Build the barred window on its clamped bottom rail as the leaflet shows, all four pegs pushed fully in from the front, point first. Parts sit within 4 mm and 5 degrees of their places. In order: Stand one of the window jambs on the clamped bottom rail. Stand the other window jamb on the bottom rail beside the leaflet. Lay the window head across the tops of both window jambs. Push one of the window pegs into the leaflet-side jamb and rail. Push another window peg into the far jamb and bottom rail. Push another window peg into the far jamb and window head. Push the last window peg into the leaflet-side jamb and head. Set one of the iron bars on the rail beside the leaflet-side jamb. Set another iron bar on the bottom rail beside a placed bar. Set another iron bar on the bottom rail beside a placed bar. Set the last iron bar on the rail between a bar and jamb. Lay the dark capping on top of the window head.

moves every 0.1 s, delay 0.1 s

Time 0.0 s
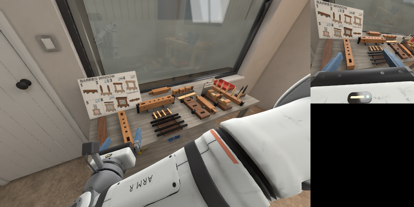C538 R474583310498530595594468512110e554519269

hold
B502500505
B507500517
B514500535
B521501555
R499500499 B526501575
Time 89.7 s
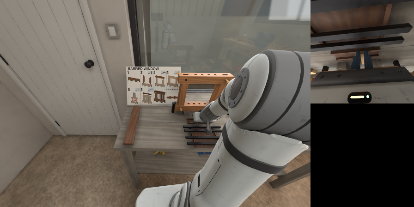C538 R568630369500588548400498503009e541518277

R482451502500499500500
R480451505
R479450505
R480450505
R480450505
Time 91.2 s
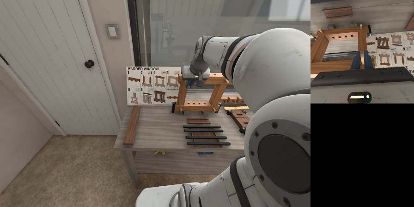C538 R545571378500588548400499502009e535517257

hold
hold
R500500501
R500500503
R500500505
R500500506
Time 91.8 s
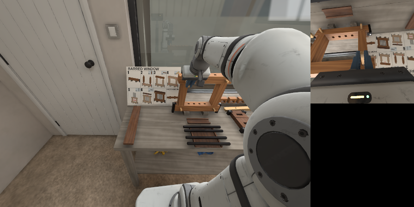C538 R546571379500588548400498502009e535517257

R500500506
R500501506
R500500506
R500500506
R500500507
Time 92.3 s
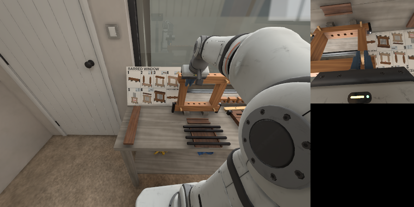C538 R546571382500588548400499502009e536517260

R500500506
R500500506
R500500506
R500500506
R500500506
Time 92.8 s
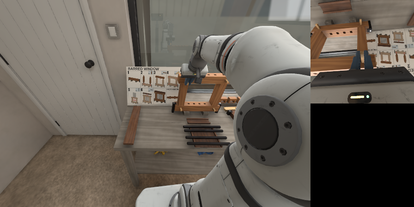C538 R546571385500588548400499502009e536517263

R500500506
R500500507
R500500506
R500500506
R500500506
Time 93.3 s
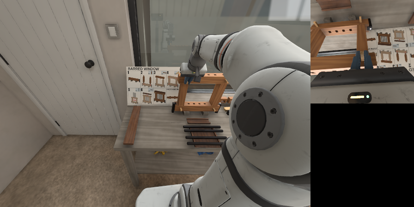C538 R546571388500588548400499502009e536517266

R500500507
R500500506
R500500506
R500500506
R500500505
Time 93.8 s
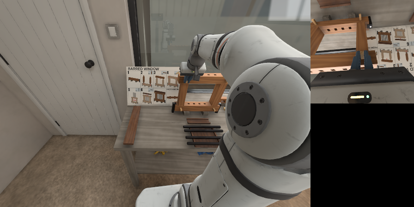C538 R546571391500588548400499502009e537517269

hold
hold
R500501501500500500517
hold
hold
hold
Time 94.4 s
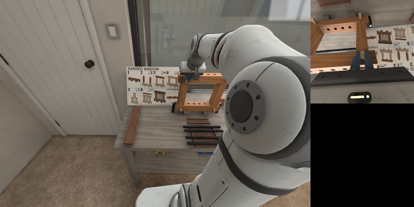C538 R546571392500588547400499502015e537517271

hold
hold
R500498495
R500493481
R500491474
R500493481
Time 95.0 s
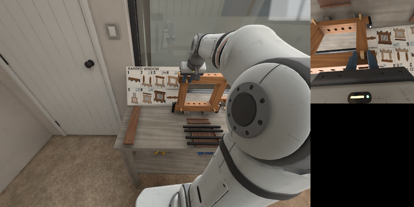C538 R546570389500588547400499502026e537517267

hold
hold
hold
R500499500
R500497500e500497500
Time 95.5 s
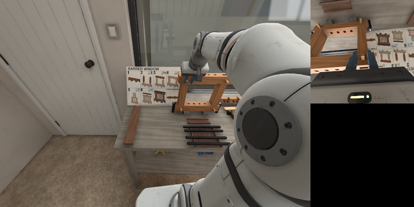C538 R546569384500588547400499502026e536517263

R500492500e500493499
R500488500e500488499
R500484500e500484500
R500480500e500480500
R500476500e500478500
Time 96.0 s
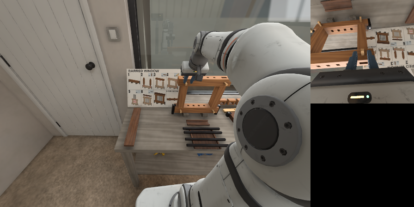C538 R546568384500588547400499502026e536518263

R500473500e500478500
R500474500e500478500
R500476500e500478500
R500478500e500478500
R500478500e500478500
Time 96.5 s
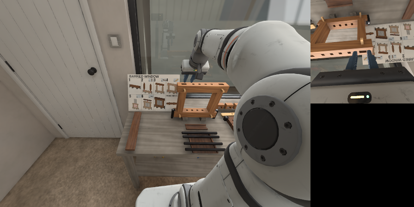C538 R545567384500588547400499502026e536518263

R500478500e500478500
R500479500e500478500
R500478500e500478500
R500479500e500478499
R501477500e500478499
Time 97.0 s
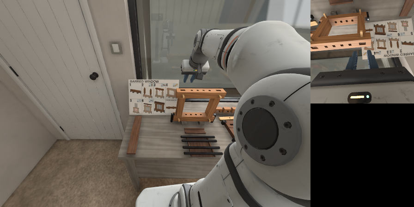C538 R545567384500588547400499502026e536518263

R501478500e500478499
R500478500e500478500
R500478500e500478500
R500478500e500478500
R500479500e500478499
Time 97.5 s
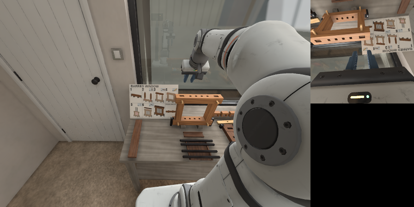C538 R546567384500588547400499502026e536518263

R500479500e500478499
R500477500e500478499
R500478500e500478499
R500478500e500478500
R500478500e500478500
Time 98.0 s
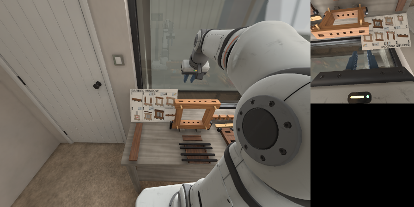C538 R546567384500588547400499502026e536518263

R500478500e500478500
R500478500e500478499
R500478500e500478499
R500478500e500478499
R500478500e500478500
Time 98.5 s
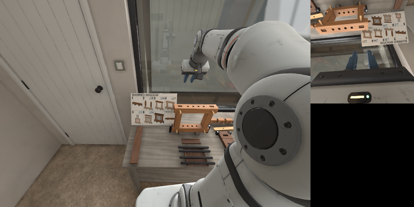C538 R546567384500588547400499502026e536518263

R500478500e500478500
R500479500e500478500
R500482500e500478499
R500486500e500480499
R500490500e500486499
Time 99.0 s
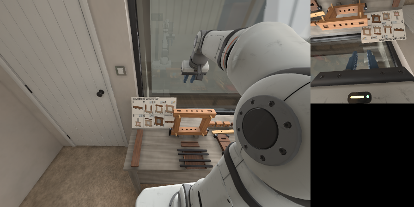C538 R546568384500588547400499502026e536518263

hold
hold
R500499500
hold
hold
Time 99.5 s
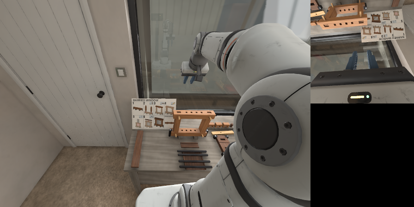C538 R546569384500588547400499502026e536517263

R500502499500499499492
R499517496496494496500
R497533493492489492500
R497543492490487490500
R497545492490487490500
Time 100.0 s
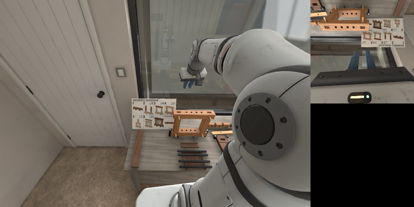C538 R545577382502591541400506492018e536517264

R497544491490487490500
R497543491489486490500
R497543491489486490500
R498543491490487490500
R497544491490487490500
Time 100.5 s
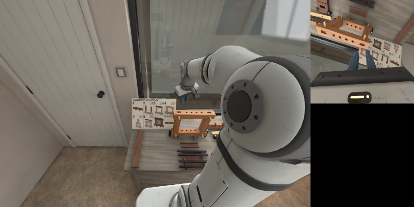C538 R544600378510596526408519466018e537517272

R497543491490487490500
R497543492490486490500
R498543492490486490500
R498543491489487490500
R498542492490487490500
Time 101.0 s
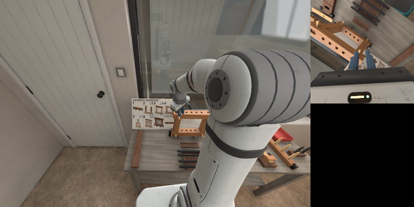C538 R543622373523596513423526441018e535518283

R498542492490487490500
R498542491490486490500
R498542492490486490500
R497542493490487490500
R497542492490487490500
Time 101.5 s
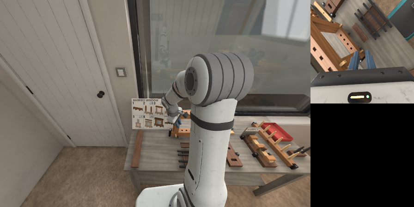C538 R542644369538592503445526421018e531523299

R498542492490486491500
R498542492490486491500
R498542493490487490500
R497542493490487490500
R497542493490487490500
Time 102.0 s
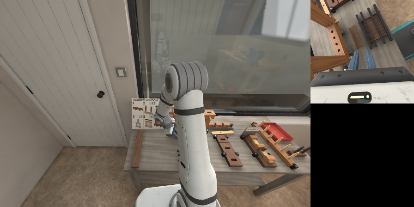C538 R541666365554584498469517406018e523533319

R498541493490486490500
R498541493490486490500
R499543493491487491500
R502545494492489492500
R508545495494493494500
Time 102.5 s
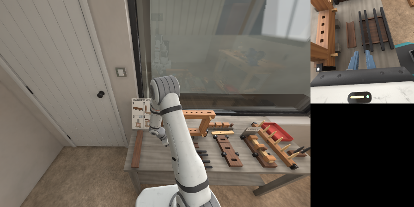C538 R540687361568573499494504400018e511551337

R512541496497498497500
R510526497
hold
hold
hold
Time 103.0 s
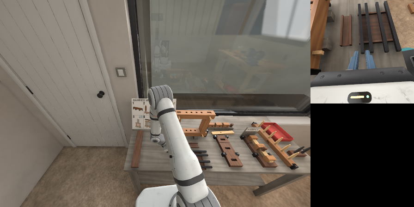C538 R544701360571570498498500400018e508567348

R506512500
R511523500
R512524500
R509517501
R505508500
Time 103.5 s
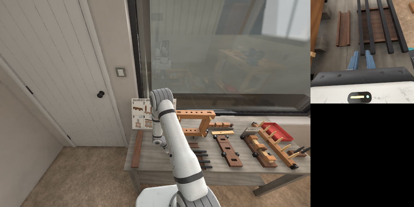C538 R548708360571570498498500400018e509573351

R502503499
hold
R500500499500500500491
hold
hold
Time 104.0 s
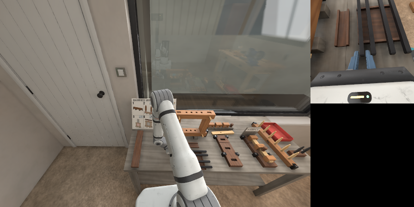C538 R549710360571570498498500400016e510575353

R500499500
hold
R500499500500500500496
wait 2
R502486500
R504472500
R508460499
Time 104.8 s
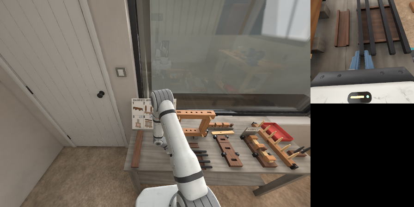C538 R549708359571571498498500400012e511573352

R512456499
R516454500
R520456499
R524458498
R527460498
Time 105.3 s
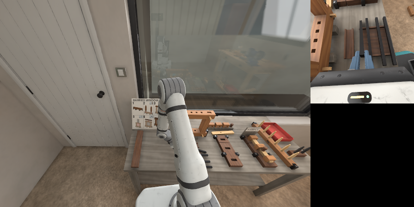C538 R555687360570571498498500400012e519554341

R529463499500500503500
R530467499501500508500
R530471499501500512500
R529474498500500514500
R528477499500500516500
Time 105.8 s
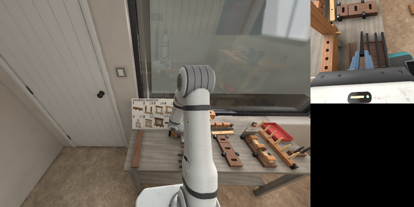C538 R569670359562579499497500400012e535536325

R529479499501500516500
R531480499501499516500
R529479500500499515500
R513468506500499512500
R495455512500499507500
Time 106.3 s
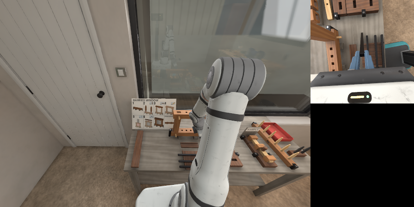C538 R584660359535594499497500400012e549527308

R483448515501499505500
R481448514501500505500
R483449514500500505500
R483448515500500505500
R482448515500500505500
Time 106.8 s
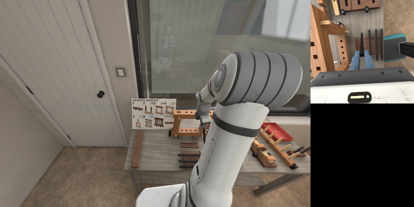C538 R578636365523597499498500400012e544521294

R483448515500500505500
R483449515500500505500
R483449515500499505500
R482449515500500505500
R483448514500500505500
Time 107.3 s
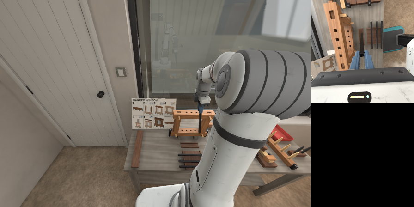C538 R569609373513599499498499400012e542520288

R483448515501500505500
R483450516501500505500
R486458524500500504500
R489470533500500503500
R494486541500500502500
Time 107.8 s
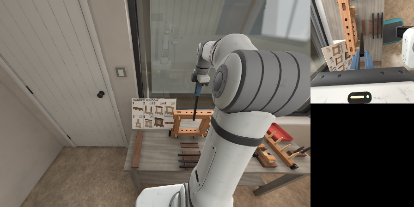C538 R560584382504600499498499400012e541520291

R498498541
R501502527
hold
R500499499
hold
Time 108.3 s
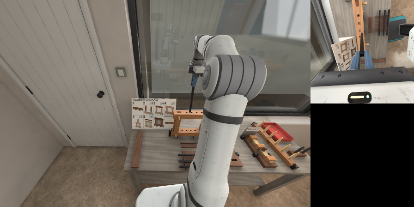C538 R559582397502600499498499400012e543525305

hold
hold
R500499503500500504500
R500500507500500507500
R502502509500500506500
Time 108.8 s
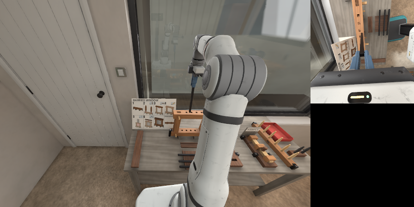C538 R559582398500600499498499400012e544525306

R501503507500500504500
R499501503
R500500500500500501500
hold
R500499500
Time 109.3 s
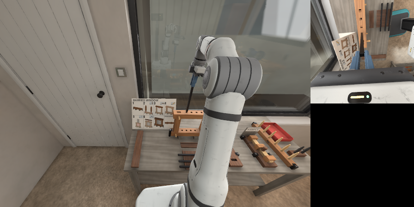C538 R559583400493600499498499400012e545527309

hold
R500501499
R500503499
R500504499
R500503500
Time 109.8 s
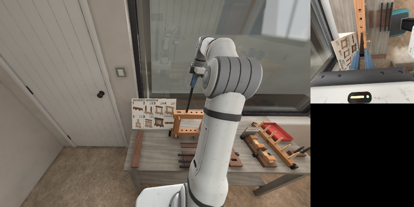C538 R559584400493600499498499400012e545527309

R500503500
R500503500
R500502499
hold
hold
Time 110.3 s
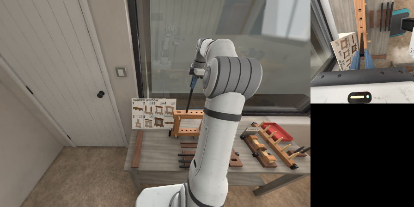C538 R559586400493600499498498400012e545527309

hold
R500510499
R500523499500501500500
R500537499
R500545500
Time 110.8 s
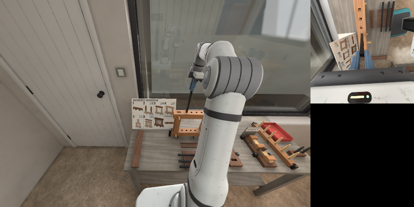C538 R559592400493600499498499400012e545527309

R500550500
R500550500
R500550500
R500550500
R499550500
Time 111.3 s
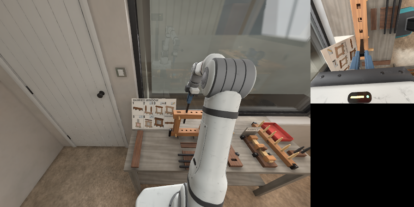C538 R559618400493600499497499400012e546529313

R499547500
R499536499
R500523499
R500512500
R500508500
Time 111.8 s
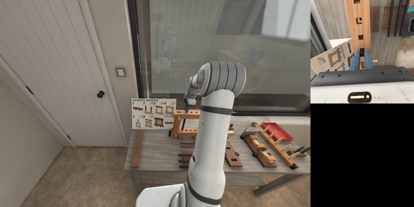C538 R559637400493600499497499400012e547533319

R499505500
hold
hold
hold
R500499500500500501516
hold
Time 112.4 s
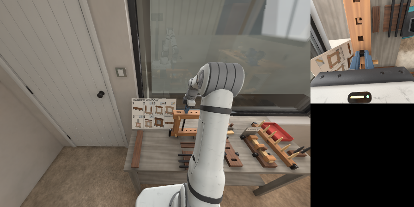C538 R559639400493600499497498400012e547534320

hold
hold
hold
hold
R499493497500500499500
R499481493500500498500
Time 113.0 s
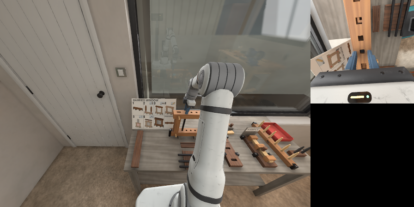C538 R559639400492600499497498400028e548534321

R496481480500499495500
R492495462500499492500
R489513450500500488500
R487522447500500486500
R486530453500500485500
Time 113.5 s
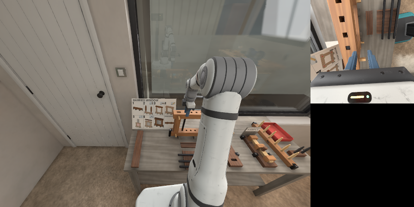C538 R556636387503600499498499400028e543527309

R485537461499500483500
R485544469499500482500
R484549476499499482500
R484551479500499483500
R484551481500500483500
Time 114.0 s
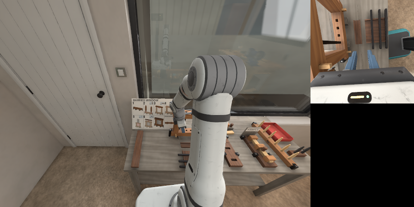C538 R549655367533594499498499400028e534527309

R484551481500500482500
R484551481500500482500
R485551481500500483500
R487551482500501484500
R494550485500501487500
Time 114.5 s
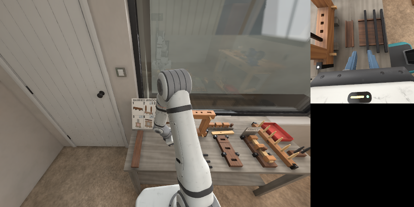C538 R542681357561579499499499400028e515545332

R505548490500501492500
R511535494500501497500
R508518497
hold
hold
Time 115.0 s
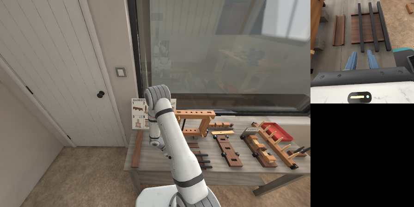C538 R543701352571570498497499400028e505566346

hold
hold
R507511500
R514522500
R515524499
